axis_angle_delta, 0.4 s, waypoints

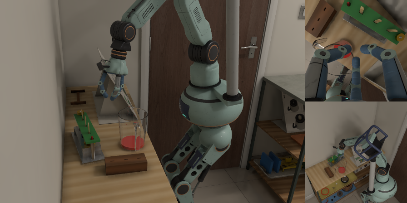R 465 283 225, 22 15 -97, 19 -98 -11, 21, tips 0 -19 147, 16 9 146, -16 9 147. Base. Camera 576 1390 697, -22 -89 -41, -97 23 3

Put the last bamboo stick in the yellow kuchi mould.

position: -0.3 -0.2 0.1; rotation: -0.23 0.83 0.51 0.1; gripper: 2.1; thumb: 0.0 0.0 0.0; index: -0.1 0.0 0.0; middle: 0.0 0.0 0.0
base: 0.0 0.0 0.0
